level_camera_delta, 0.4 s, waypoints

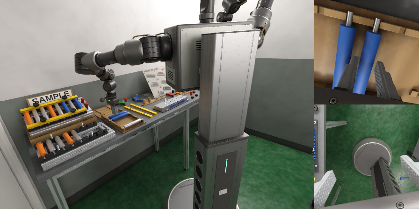R 430 102 1117, 0 100 0, 92 0 -40, 110. L -348 475 1060, 0 100 0, -69 0 73, 29. Base. Camera 525, -3 38 93, 100 7 0

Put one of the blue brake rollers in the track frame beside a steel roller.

R500500500 L498518498501500501500 B500500500
